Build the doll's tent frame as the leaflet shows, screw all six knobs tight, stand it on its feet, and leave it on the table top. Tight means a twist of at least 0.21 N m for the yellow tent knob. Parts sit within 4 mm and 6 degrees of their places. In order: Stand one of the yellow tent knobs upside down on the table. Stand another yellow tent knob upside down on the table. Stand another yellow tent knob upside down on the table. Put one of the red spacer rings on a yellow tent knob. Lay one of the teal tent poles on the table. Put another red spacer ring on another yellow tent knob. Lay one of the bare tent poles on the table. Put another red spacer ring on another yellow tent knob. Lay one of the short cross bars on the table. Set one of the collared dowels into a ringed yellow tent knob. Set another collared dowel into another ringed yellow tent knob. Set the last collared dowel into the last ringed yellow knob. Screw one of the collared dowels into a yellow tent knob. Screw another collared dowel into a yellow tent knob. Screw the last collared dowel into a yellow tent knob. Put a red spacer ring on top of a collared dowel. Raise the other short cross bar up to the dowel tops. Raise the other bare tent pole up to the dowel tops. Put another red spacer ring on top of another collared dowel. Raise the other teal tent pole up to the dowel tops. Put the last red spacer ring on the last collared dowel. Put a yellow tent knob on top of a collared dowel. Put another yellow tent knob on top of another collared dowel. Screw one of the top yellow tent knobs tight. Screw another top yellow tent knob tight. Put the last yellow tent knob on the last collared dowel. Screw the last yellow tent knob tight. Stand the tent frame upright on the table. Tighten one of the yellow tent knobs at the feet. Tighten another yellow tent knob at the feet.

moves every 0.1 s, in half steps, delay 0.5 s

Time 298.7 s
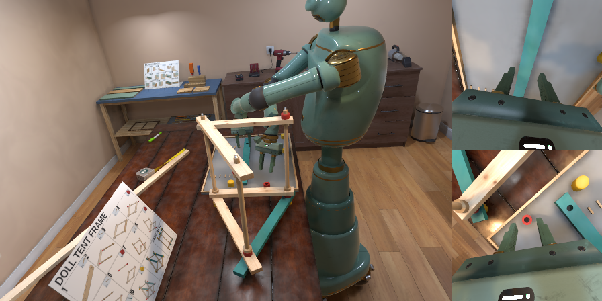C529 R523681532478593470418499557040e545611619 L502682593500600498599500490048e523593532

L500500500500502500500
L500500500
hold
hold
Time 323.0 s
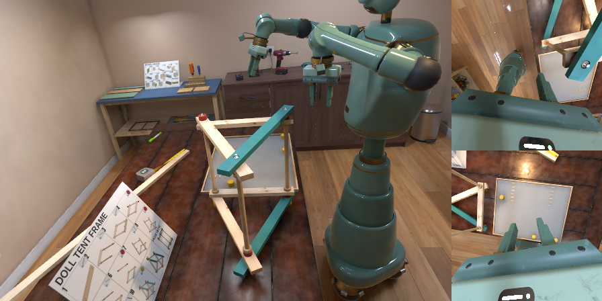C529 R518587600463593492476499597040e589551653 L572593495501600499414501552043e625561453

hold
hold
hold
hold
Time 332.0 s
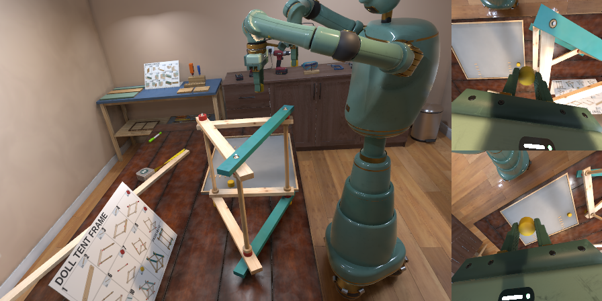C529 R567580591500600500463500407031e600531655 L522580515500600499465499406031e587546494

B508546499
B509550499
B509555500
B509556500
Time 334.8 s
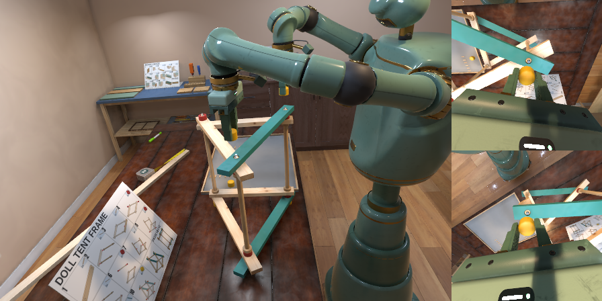C529 R541580501500600501463500407031e574531565 L495581425501600499464499407031e561546404

R503520495500498500500 L505520496
R504540493 L509540493500498500500
R504546493500498500500 L509546493
R501538496 L507538494
R502526499 L503526497
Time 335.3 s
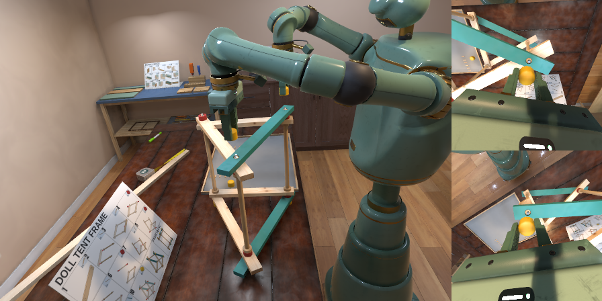C529 R541580501500600501463500407031e574531565 L495581425501600499464499407031e561546404

R503516503 L502516499
R503512503 L502512501
R501512502 L502510501
R500508500 L502506499
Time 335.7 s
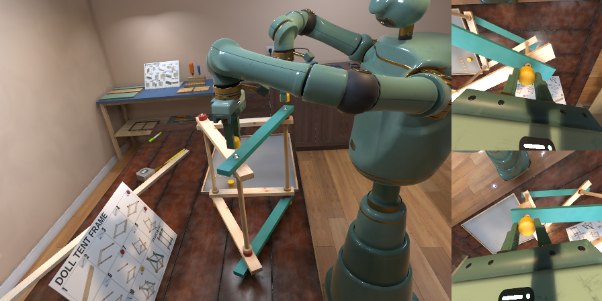C529 R541587500500600501464500407031e572534565 L497588424500600499465499406031e562550400

hold
hold
L500500500499498498500
L500496500
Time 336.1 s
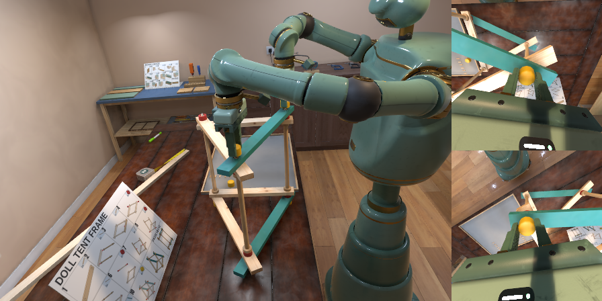C529 R541591500500600500465500406031e571537566 L497592423501600499465499406031e562553398

L502496499
hold
L504500499
L502504499
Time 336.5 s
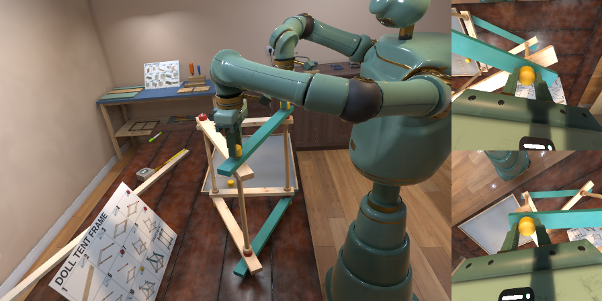C529 R541592500500600500465500406031e571537566 L497592423500600499465499406031e562553398

hold
hold
hold
R500502500500548500500 L500502500500548500500
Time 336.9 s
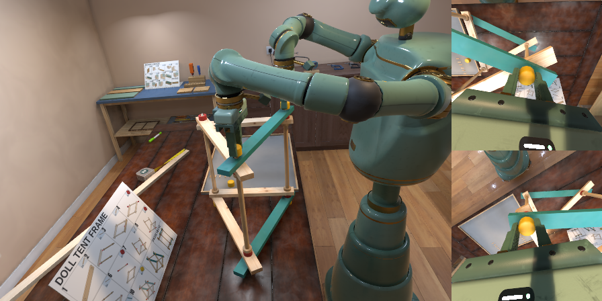C529 R541592500500600500465500406031e571537566 L497592423501600499466499406031e562553398

R500502500500594500500 L500504500500594500500
R500502500500614500500 L500502500500612500500
R500502500500616500500 L501502502500614500500
R500502500500616500500 L501502502500612500500
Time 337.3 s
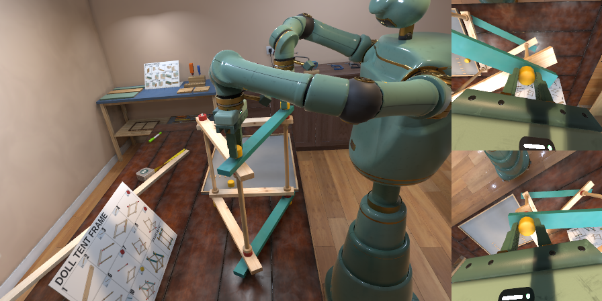C529 R541592500500600500465500406031e571537566 L497593423501600499466499406031e562553398

R500502500500618500500 L501502502500614500500
R500502500500618500500e494514500 L500502500500614500500
R501502502500616500500 L501502502500614500500
R501502502500618500500 L501502502500616500500
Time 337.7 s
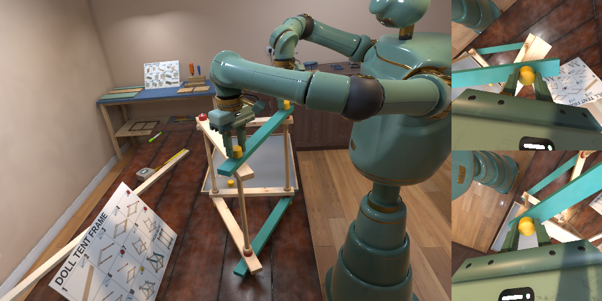C529 R541592500499600500415500447031e570538566 L497593423501600499416500446031e563552398

R501502502500618500500 L501502502500616500500
R501502502500618500500 L501502502500614500500
R501502502500616500500 L501502502500614500500
R502502501500616500500 L501502502500614500500
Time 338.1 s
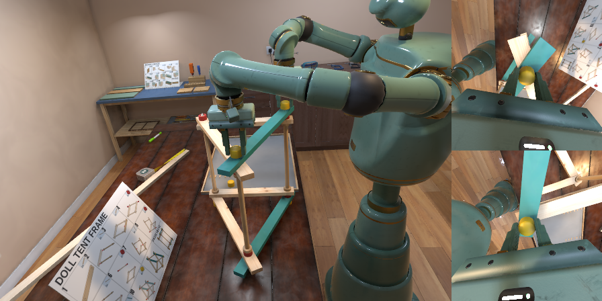C529 R541592500499600501404499529031e570539566 L497593423501600499403501526031e563549398

R502502501500616500500e492518502 L501502502500614500500
R502502501500618500500 L501502502500616500500
R502502499500616500500 L501502502500612500500
R502502499500616500500 L502502501500614500500
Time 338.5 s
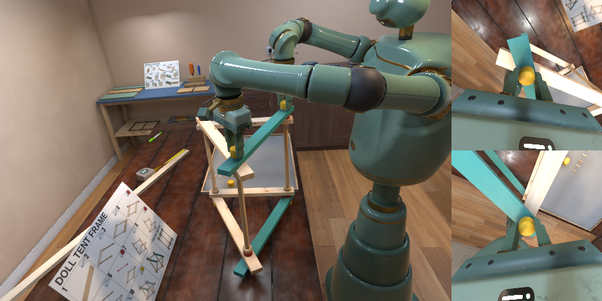C529 R541592500499600501459499591031e569541567 L497593423501600499456501590031e564548399

R502502499500618500500 L502502499500616500500
R502502499500616500500 L502502499500614500500
R502502499500616500500 L502502499500614500500
R500502500498616501500 L500502500500614500500
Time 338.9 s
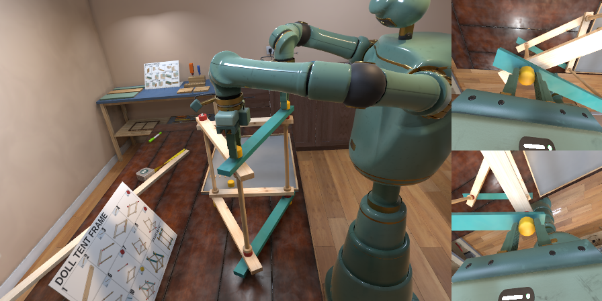C529 R541593500499600501541500591031e568544567 L497593423501600499537501593031e564546399

R500502500498616501500e492526500 L500502500500612500500
R500502500500616500500 L500502500500612500500
R500502500500610500500 L500502500500614500500
R500502500500568500500 L502502499500614500500
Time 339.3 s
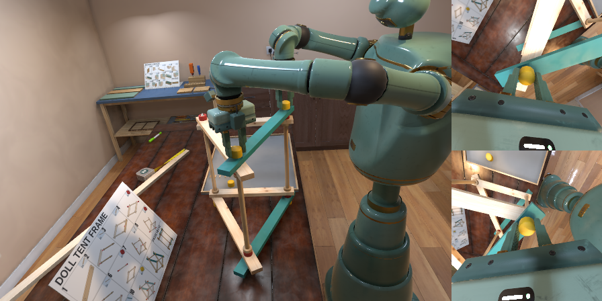C529 R541593500499600501596500528031e567546567 L497593423501600499594500534031e564544400

R500502500500526500500 L502502499500606500500
L500502500500568500500
hold
L500502500500504500500
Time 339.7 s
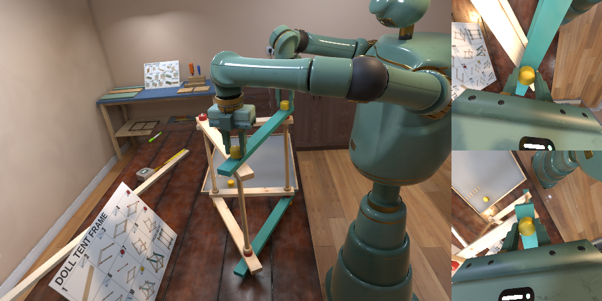C529 R541593500500600501585501447031e565551567 L497593423501600499588499453031e565543400

hold
hold
R500502500500500500510 L500502500500498500510
R500502500500500500508 L500502500500498500508
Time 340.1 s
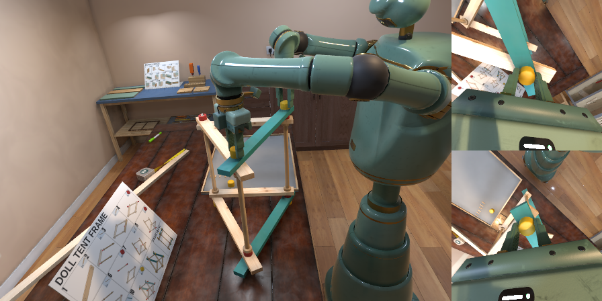C529 R541593500500600501572501431031e565552567 L497593423501600499545499411031e565542400

hold
hold
R502498499500492500500 L502498501500492500500
R502498499500452500500 L502498501500454500500
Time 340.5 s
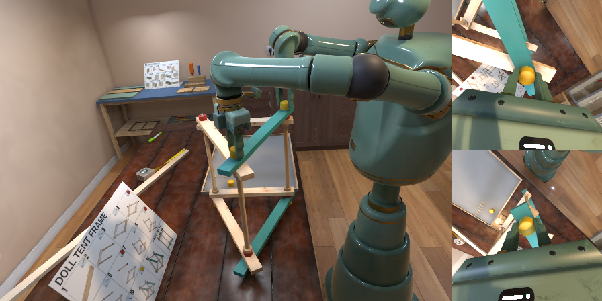C529 R541593500500600501572501431040e565552567 L497593423501600499544499410036e565542400

R502498499500410500500 L500498500500412500500
R501498502500390500500 L500498500500390500500
R501498502500386500500 L502500499500386500500
R502498499500386500500 L502500499500384500500
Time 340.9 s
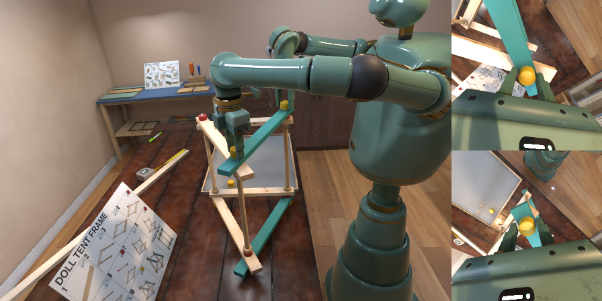C529 R541593500500600501572501431039e565552567 L497594423501600499545499411039e565542400

R502498499500388500500 L502498499501386502500
R502498499500388500500 L500498500501386502500
R500498500500384500500 L500498500500384500500
R500500500500384500500e504490501 L501498502500386500500
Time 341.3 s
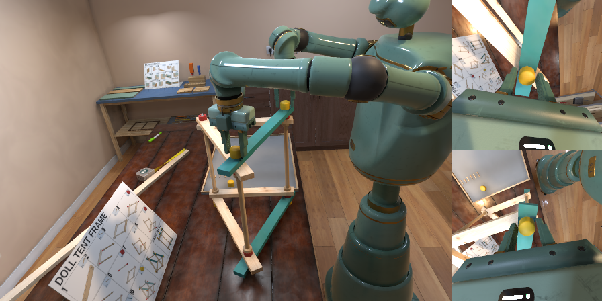C529 R541593500500600501599500489039e566549567 L497593423501600499589498455039e565543400

R500498500500384500500 L502500499500386500500
R502498501500386500500 L502500499500384500500
R502498499500386500500 L502498499500384500500
R502498499500386500500 L501498502500386500500
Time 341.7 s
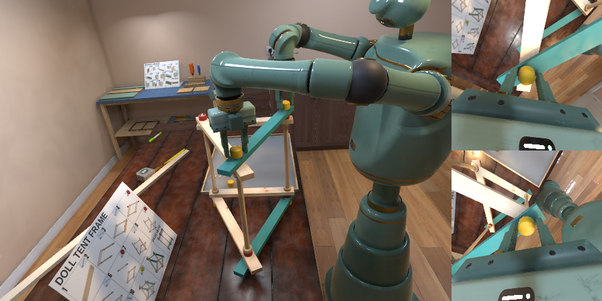C529 R541593500500600501575499566039e567545567 L497593423501600499593500537039e565544399

R500500500500386500500 L501498502500388500500
R500500500500386500500 L500500500500386500500
R502498499500388500500 L502498499500386500500
R502498499500386500500 L502500499500386500500
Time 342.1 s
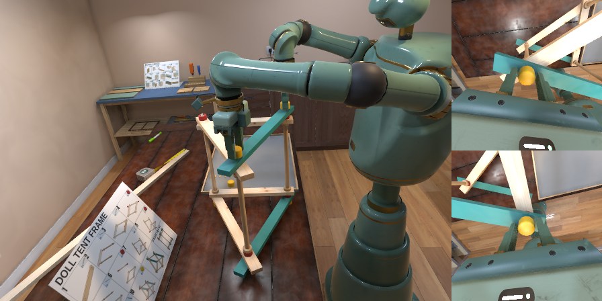C529 R541593500500600501500499600039e568542567 L497593423501600499533501594039e564546399

R502498501499386498500 L502500501500386500500
R501500502499386498500 L500500500500386500500
R501500502500386500500 L500498500500386500500
R500500500500386500500 L502498499500386500500
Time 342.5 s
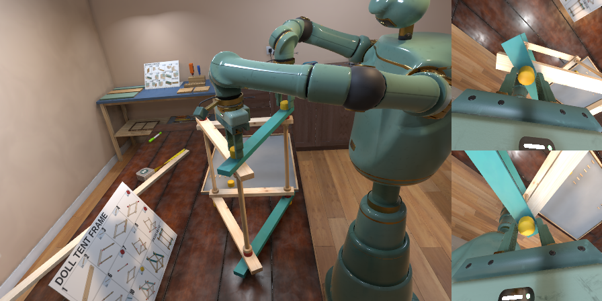C529 R541593500499600501419499558039e569539566 L497593423501600499443501582039e564547399

R502498499500386500500e500500500 L502500501500384500500
R502498499500386500500 L502500501500384500500
R500500500500386500500 L500500500499386498500
R500500500500384500500 L500498500502386499500
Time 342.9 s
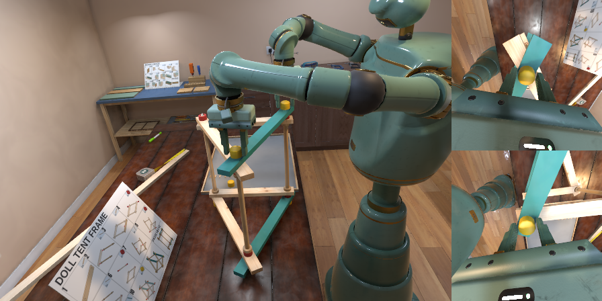C529 R541593500500600501401500489039e570538566 L497593423501600499403501523039e563549398

R502500501500386500500 L502498501500386500500
R502498501500386500500 L504500501500386500500
R502498499502394499500 L501500502500396500500
R500498500502432499500 L500500500500432500500
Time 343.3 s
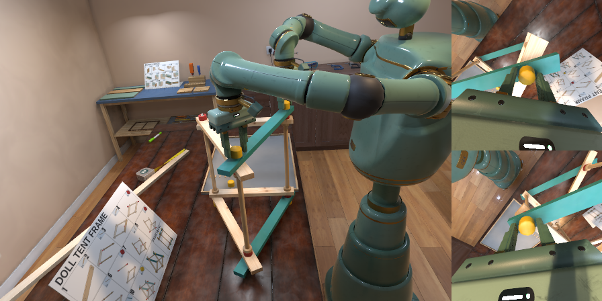C529 R541592500499600501442500418039e570537566 L497593423501600499419500442039e563551398

R500500500500476500461 L500500500500474500461
L502498499
hold
hold
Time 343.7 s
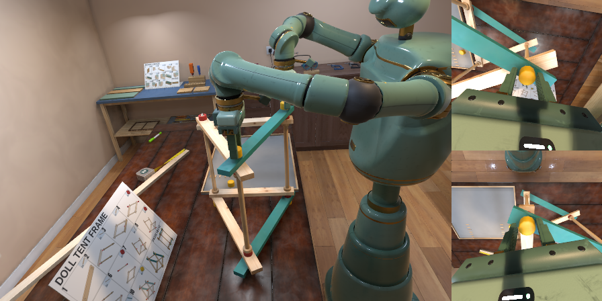C529 R541592500499600500522500403039e571536566 L497593423501600499489499401039e562553398

hold
hold
R502500499500508500500 L501498502500508500500
R502500499500548500500 L501500502500548500500
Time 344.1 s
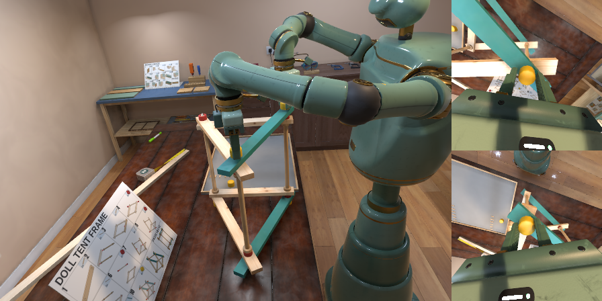C529 R541593500499600500542501409032e571536566 L497593423501600499510499400039e562554398

R502502501500590500500 L501500502500590500500
R501502502500608500500 L502502499500610500500
R501502502500614500500 L502502499500614500500
R500502500500614500500 L500500500500614500500
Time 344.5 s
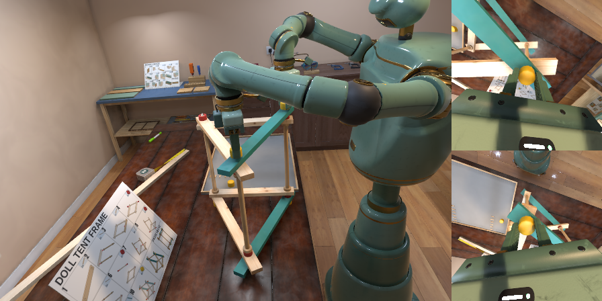C529 R541593500499600501541501409032e571536566 L497593423501600499509499400032e562554398

R500502500500614500500e495512504 L500500500500612500500
R500502500500616500500 L500500500500616500500
R500502500500614500500 L500500500500614500500
R500502500500614500500 L500500500500614500500
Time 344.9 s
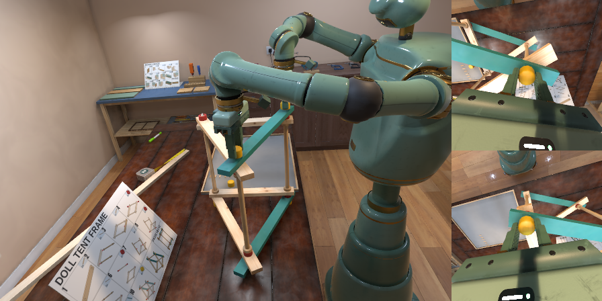C529 R541593500499600501478501403032e571536566 L497593423501600499446500416032e562553398

R500502500500616500500 L500500500500614500500
R500502500500616500500 L500502500500614500500
R501502502501614502500 L500500500500614500500
R501502502501612502500e495514504 L501500502500614500500
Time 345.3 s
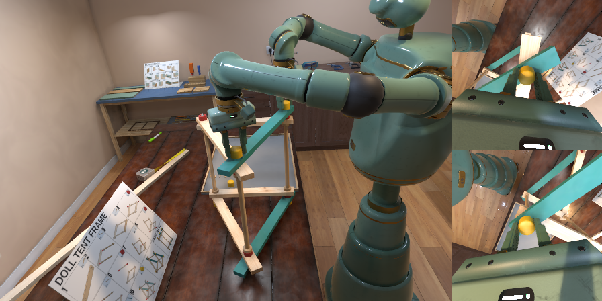C529 R541593500500600501412500452032e570538566 L497593423501600499401501484032e563550398

R500502500500614500500 L500502500500614500500
R500502500500616500500 L500502500500614500500
R500502500501614502500 L500500500500614500500
R500502500501614502500 L500502500500614500500
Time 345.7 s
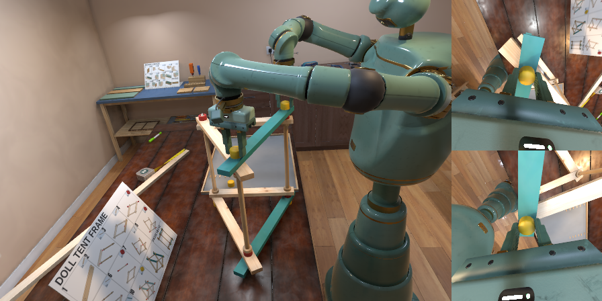C529 R541593500500600501406500535032e570539566 L497593423501600499422502563032e563548399

R500502500500616500500 L500502500500614500500
R500502500500614500500 L501502502500614500500
R500502500500614500500e491520498 L500502500500616500500
R500502500500616500500 L500502500500616500500
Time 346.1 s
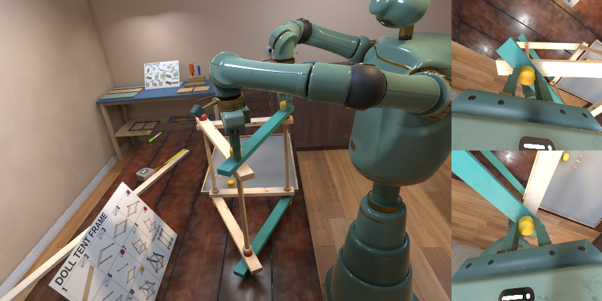C529 R541593500500600501473499596032e569542567 L497593423501600499506501600032e564546399

R501502502500614500500 L500502500500612500500
R501502502500614500500 L500502500500614500500
R500502500500614500500 L500502500500614500500
R500502500500614500500 L500502500500614500500
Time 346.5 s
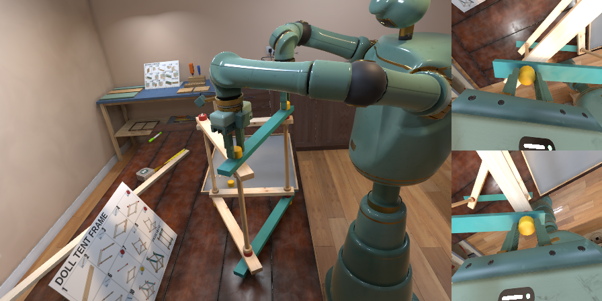C529 R541593500499600501546500589032e568543567 L497593423501600499572500570032e564545400

R500502500500614500500 L501502502500614500500
R500502500500616500500 L500502500500614500500
R500502500500608500500 L500502500500606500500
R500502500500568500500 L501502502500568500500
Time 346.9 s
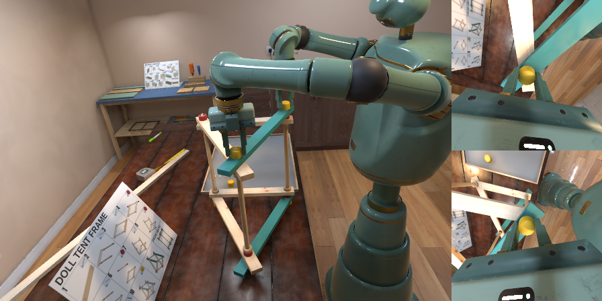C529 R541593500499600501597500525032e567547567 L497593423501600499600499492032e565544400

R500502500500524500500
L500502500500504500500
hold
hold
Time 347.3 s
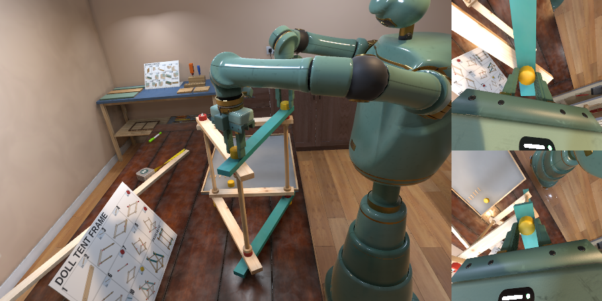C529 R541593500500600501583501444032e566550567 L497594423501600499561499421032e565543400

R500502500500500500510 L500502500500498500510
R500502500500500500507 L500502500500498500507
hold
R502498501 L502498501500500500500
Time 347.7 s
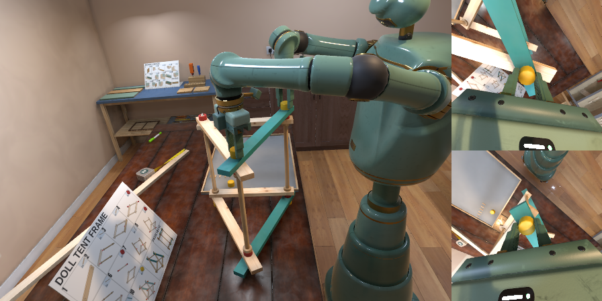C529 R541593500500600501570501428032e565552566 L497594423501600499544499410032e565542400

R502498501500492500500 L502498501500492500500
R502498501500452500500 L502498499500454500500
R500498500500410500500 L500498500500410500500
R500498500500390500500 L500498500500390500500
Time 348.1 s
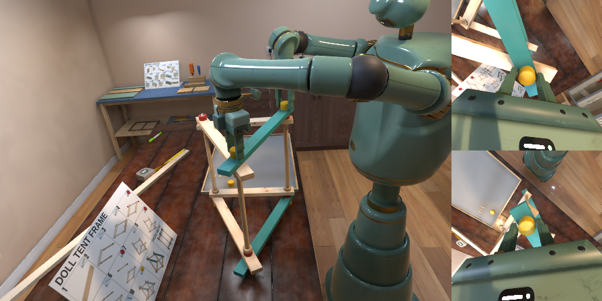C529 R541593500500600501570501428039e565552566 L497594423501600499544499410039e565543400

R502498499500386500500e504488501 L502498501500386500500
R502498501500386500500 L502498499500388500500
R502500501500384500500 L502498499501386502500
R500498500500384500500 L500498500501386502500
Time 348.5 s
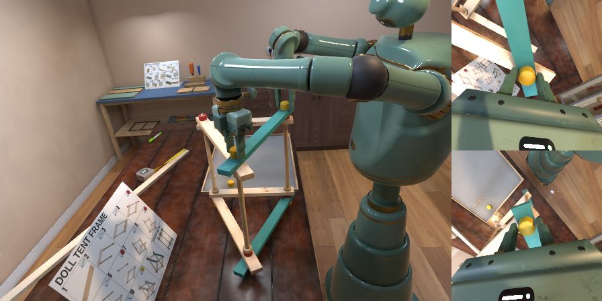C529 R541593500500600501584501446039e565551567 L497594423501600499563498423039e565543400

R500498500500386500500 L502500499500386500500
R500498500500384500500 L502500499500384500500
R502500499500384500500 L501498502500384500500
R502498499500386500500 L501498502500386500500
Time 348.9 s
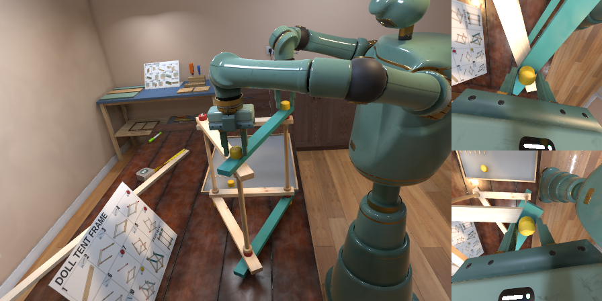C529 R541593500500600501596500528039e566548567 L497594423501600499600499496039e564544400

R502498501500386500500 L502498501500386500500
R501498502500384500500 L502500499500386500500
R500500500500384500500 L502498499500386500500
R500498500500386500500 L500498500500386500500
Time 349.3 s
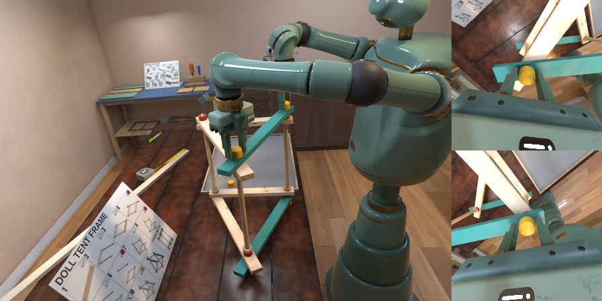C529 R541593500500600501543499590039e568544567 L497594423501600499569500572039e564545399

R502498499500386500500 L500500500500384500500
R502500501499386498500 L502500501500386500500
R502500499499384498500 L502498501500386500500
R500498500500384500500 L502500499500386500500
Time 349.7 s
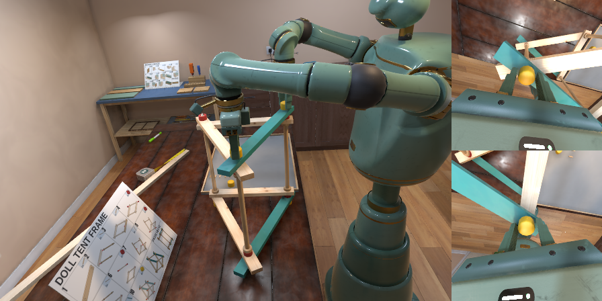C529 R541593500499600501461499592039e569541566 L497593423501600499493501600039e564546399

R502498499500386500500 L500500500500386500500
R502500499500386500500 L502500499500386500500
R501500502500384500500 L502498501500386500500
R501498502500386500500 L500498500500386500500
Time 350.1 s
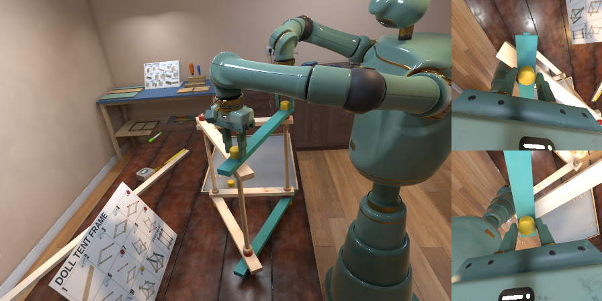C529 R541593500500600501405499531039e570539566 L497593423501600499421501561039e564548399

R501498502500386500500 L500498500500384500500
R502500499500384500500 L501500502500386500500
R502500499500384500500 L502500501502386499500
R502498499502386499500 L502500499502388499500
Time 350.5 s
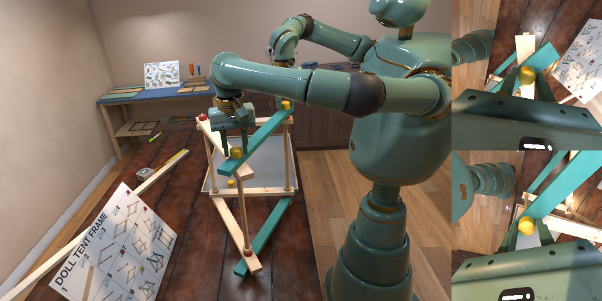C529 R541593500499600501414500450039e570537566 L497594423501600499402500481039e563550398

R500498500502394499500 L502500499500394500500
R500500500500434500500 L500498500500434500500
R501500502500476500461 L501500502500474500461
hold
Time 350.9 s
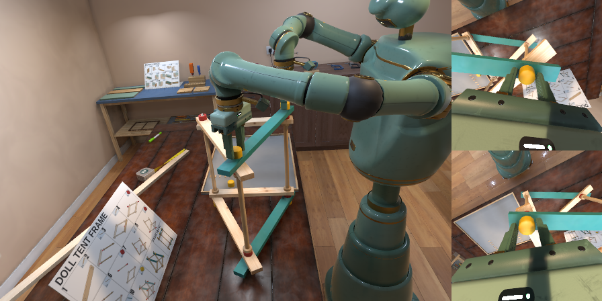C529 R541593500499600500481500402039e571536566 L497593423501600499449499414039e563552398

hold
hold
R502500499500508500500 L502498499500510500500
R502500499500546500500e494510502 L502500499500548500500
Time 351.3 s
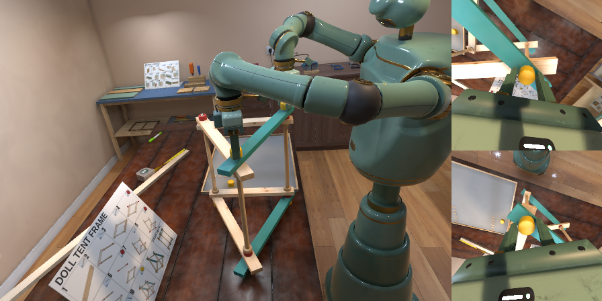C529 R541593500499600501541501409039e571535566 L497593423501600499508499400039e562554398

R502502499500590500500 L502502499500590500500
R501502502500610500500 L502502501500610500500
R500502500500614500500 L502502499500614500500
R500502500500616500500 L500502500500614500500
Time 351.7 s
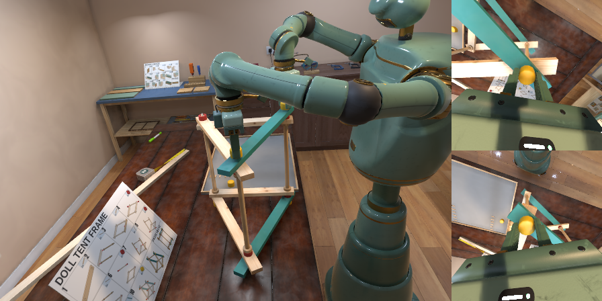C529 R541593500499600501541501409032e571535566 L497593423501600499508499400031e562554398

R502502499500616500500 L500502500500614500500
R502502499498614501500 L500502500498614501500
R500502500500616500500 L500502500498616501500
R500502500500616500500 L500502500500614500500
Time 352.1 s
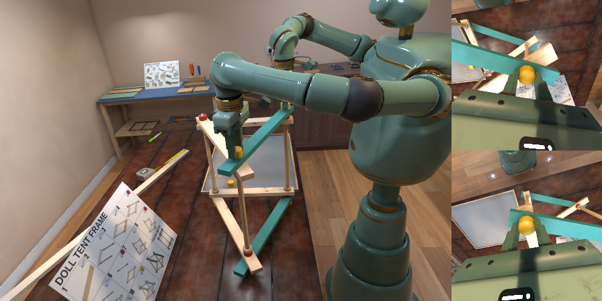C529 R541593500499600501478501402032e571537566 L497594423501600499446500416031e563552398

R500502500501616502500 L500502500500614500500
R500502500501612502500 L500502500500614500500
R500502500501614502500 L500502500500616500500
R500502500501614502500e495514504 L500502500500614500500
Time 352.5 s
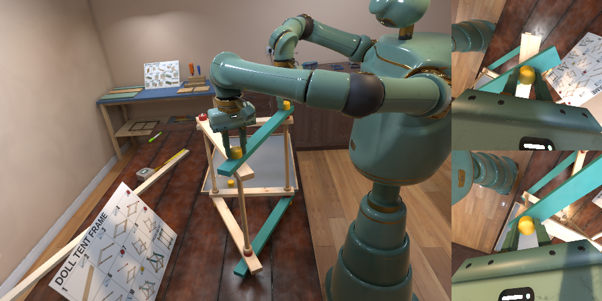C529 R541593500500600501413500452032e570538566 L497594423501600499401501484031e563550398

R500502500501616502500 L500502500500614500500
R500502500501616502500 L500502500500616500500
R500502500501614502500 L500502500500614500500
R500502500500614500500 L500502500500614500500
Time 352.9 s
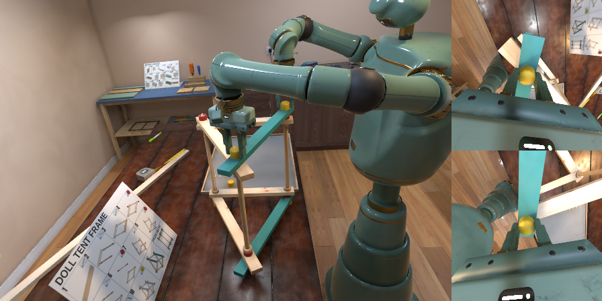C529 R541593500500600501406500533032e570539566 L497594423501600499422502563031e563548399

R500502500500614500500 L500502500500614500500
R500502500500614500500 L500502500500614500500
R500502500500614500500e494516502 L500502500500614500500
R501502502500614500500 L501502502500614500500
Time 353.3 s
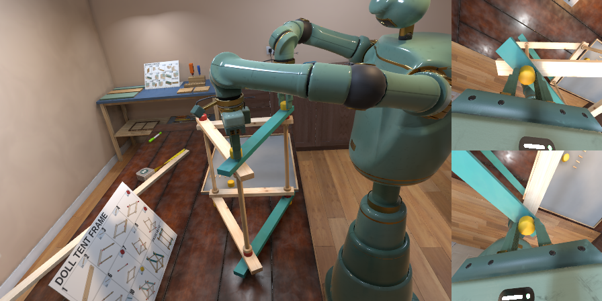C529 R541593500500600501463499593032e569541567 L497594423501600499496501600031e564546399

R501502502500614500500 L501502502500614500500
R500502500500616500500 L501502502500616500500
R500502500500616500500e494520500 L500502500500616500500
R500502500500614500500 L501502502500612500500
